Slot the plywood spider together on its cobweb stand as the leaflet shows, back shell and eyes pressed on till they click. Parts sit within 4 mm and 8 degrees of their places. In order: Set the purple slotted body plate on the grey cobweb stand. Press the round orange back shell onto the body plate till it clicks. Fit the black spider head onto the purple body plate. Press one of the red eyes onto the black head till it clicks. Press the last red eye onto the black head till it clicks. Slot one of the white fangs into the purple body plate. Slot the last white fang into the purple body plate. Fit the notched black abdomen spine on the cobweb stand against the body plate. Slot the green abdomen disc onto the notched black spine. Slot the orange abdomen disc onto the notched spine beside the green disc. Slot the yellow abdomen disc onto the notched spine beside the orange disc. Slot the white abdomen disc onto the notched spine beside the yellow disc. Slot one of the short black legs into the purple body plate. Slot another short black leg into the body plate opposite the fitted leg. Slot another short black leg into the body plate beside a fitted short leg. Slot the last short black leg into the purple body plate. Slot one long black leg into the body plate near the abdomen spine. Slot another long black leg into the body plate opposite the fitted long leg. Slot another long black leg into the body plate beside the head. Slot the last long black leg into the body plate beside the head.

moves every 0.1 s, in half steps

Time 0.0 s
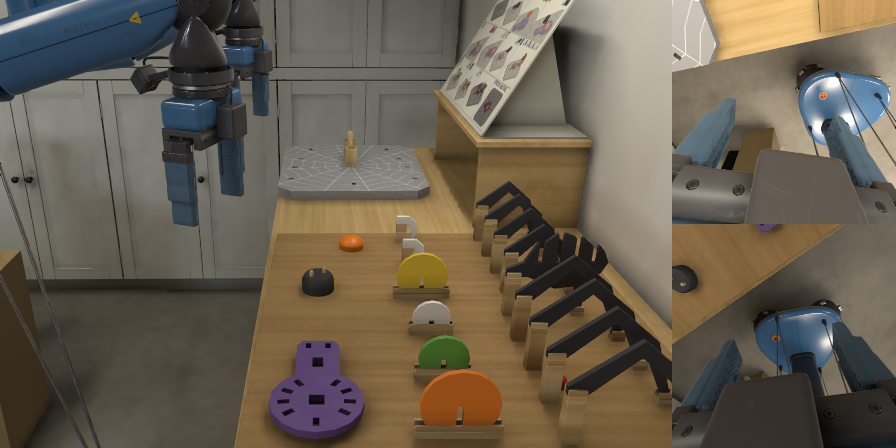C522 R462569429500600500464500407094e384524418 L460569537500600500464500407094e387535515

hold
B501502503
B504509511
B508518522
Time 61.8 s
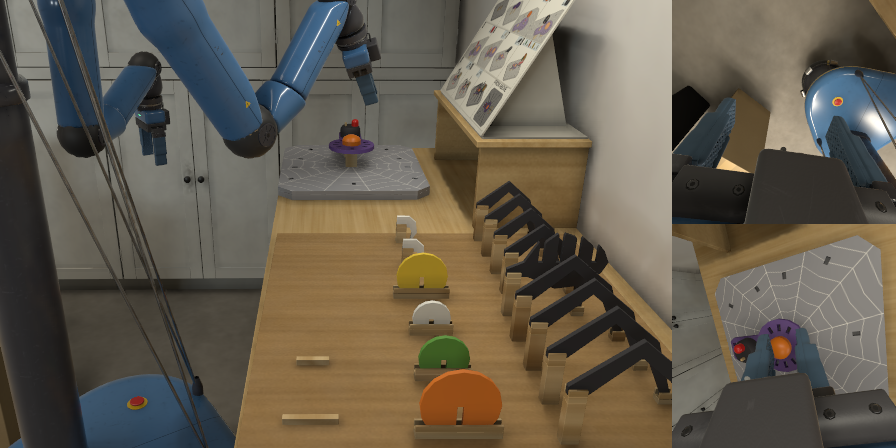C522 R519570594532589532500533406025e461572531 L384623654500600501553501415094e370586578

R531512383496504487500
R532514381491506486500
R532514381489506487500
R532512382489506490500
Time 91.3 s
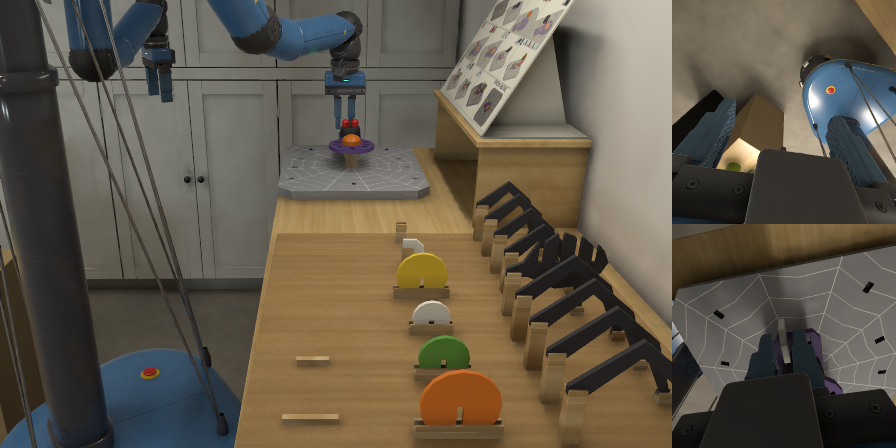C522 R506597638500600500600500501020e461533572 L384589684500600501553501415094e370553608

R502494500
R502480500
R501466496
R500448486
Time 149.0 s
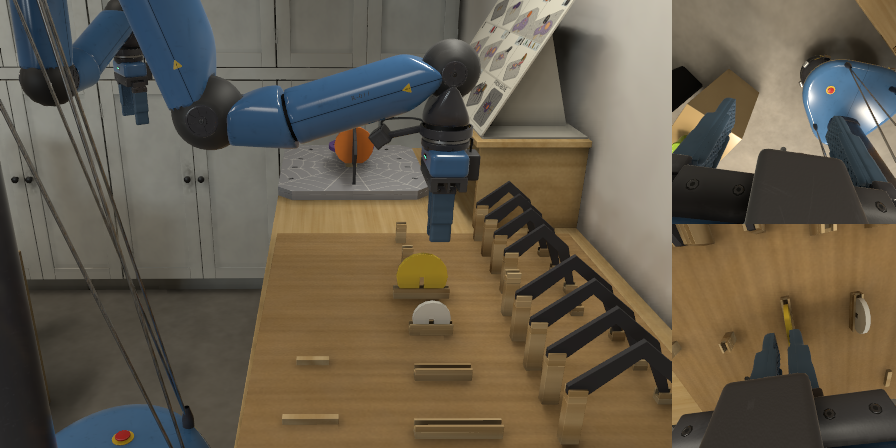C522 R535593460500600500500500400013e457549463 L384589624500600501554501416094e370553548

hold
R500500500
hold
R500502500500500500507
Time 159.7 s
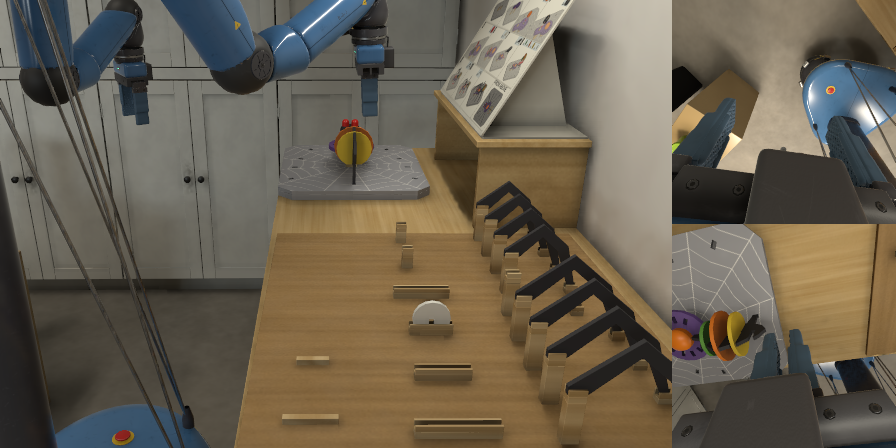C522 R516571560504600503501503400013e462539499 L384589624500600501554501416094e370553548

R509522380501502492500
R509524380497500493500
R509526382494500497500
R509526382494502499500
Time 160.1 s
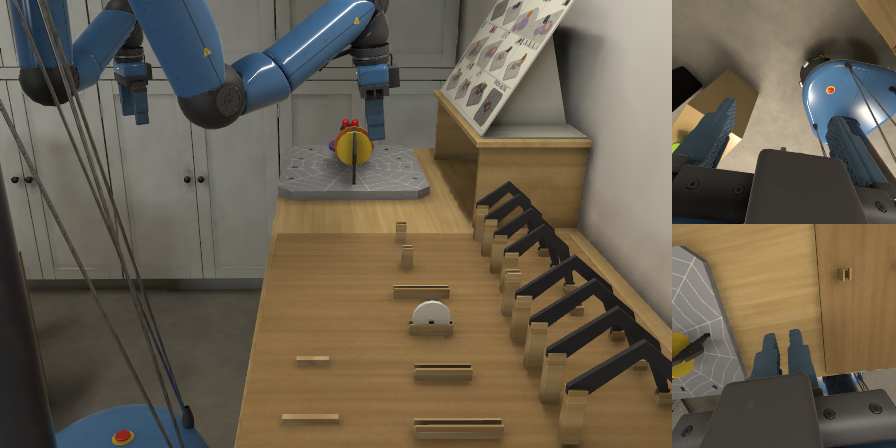C522 R518576534511599504501503400013e453548483 L384589624500600501554501416094e370553548

R509526380494502497500
R509526382495500495500
R509524382497500495500
R509524382499500494500
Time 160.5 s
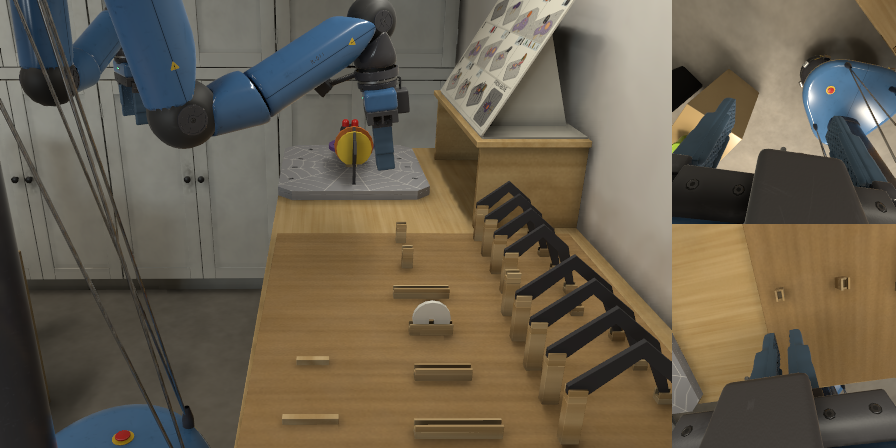C522 R520582504513599501501501400013e445551472 L384589624500600501554501416094e370553548

R509524382499500492500
R509524382497502491500
R509524382497502491500
R509526382497500491500
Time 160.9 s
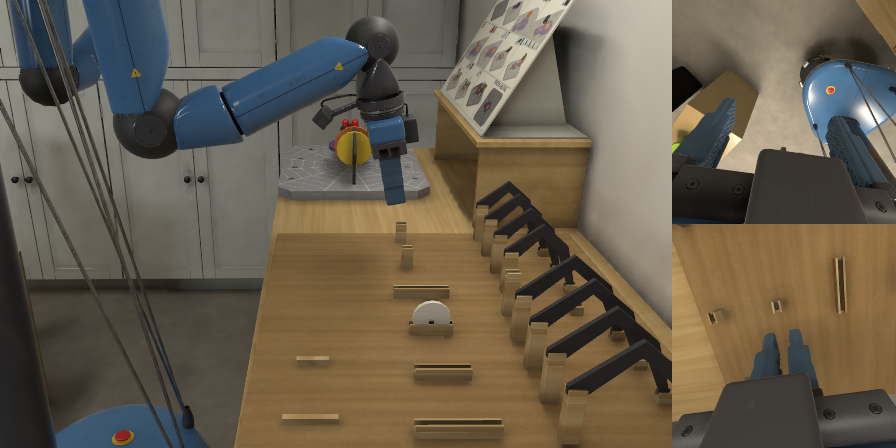C522 R522587478519598501500501400013e436553465 L384589624500600501554501416094e370553548

R509526382499500494500
R509524382499502494500
R508526386497502493500
R507528392497500495500
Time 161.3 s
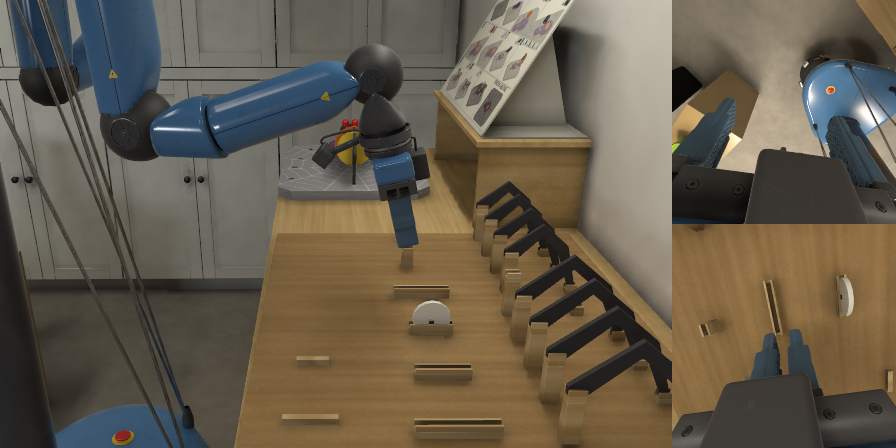C522 R524593452524597500500501400013e433553464 L384589624500600501554501416094e370553548

R506526408499500496500
R505522428
R505520452
R503516472
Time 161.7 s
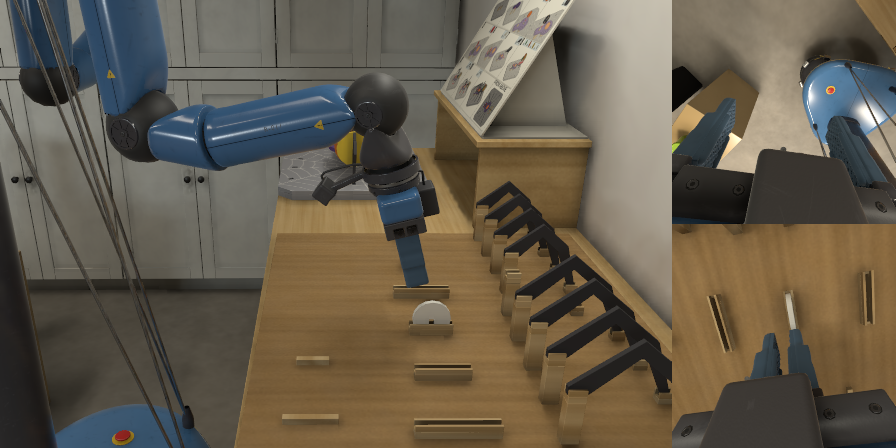C522 R525597437525597501500501400013e435553462 L384589624500600501554501416094e370553548

R500510488
hold
hold
hold
R500522500500500498507
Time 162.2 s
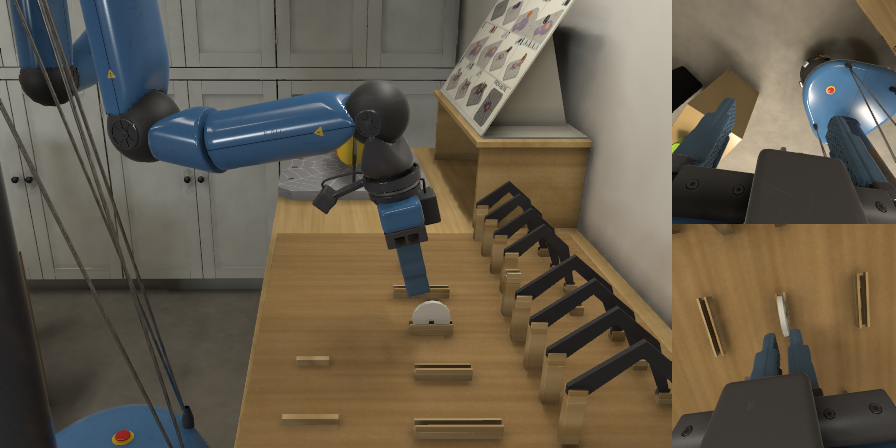C522 R525599435525597500500500400013e436553462 L384589624500600501554501416094e370553548

R500542498
R498542498
R498530500
R500516500
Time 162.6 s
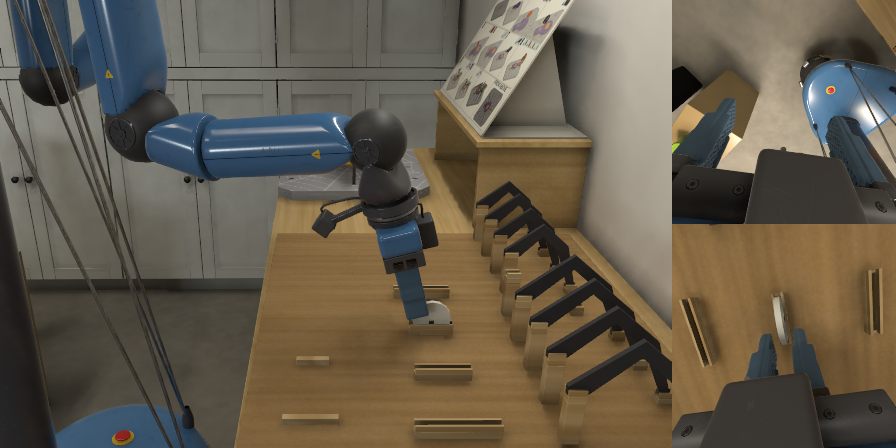C522 R525607434526597500500500400020e435553462 L384589624500600501554501416094e370553548

R500504500
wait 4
R500500500500500500480
hold
hold
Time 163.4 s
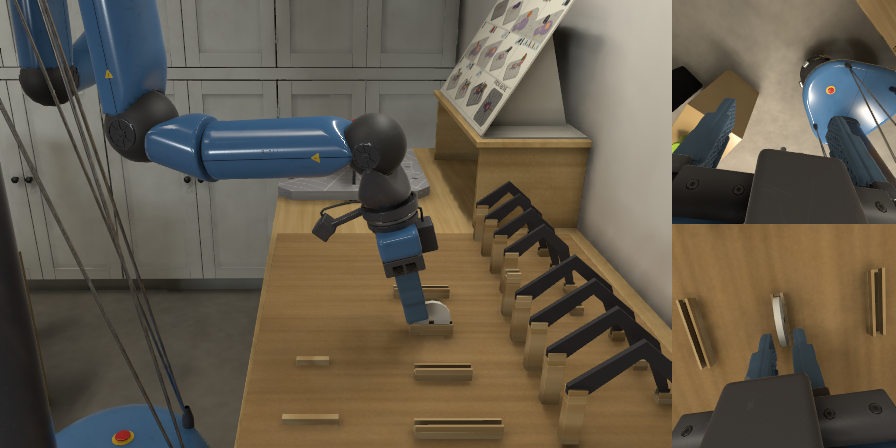C522 R525608434526597500500500400020e435553462 L384589624500600501554501416094e370553548

R500498500
hold
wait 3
R500498500
R500494500
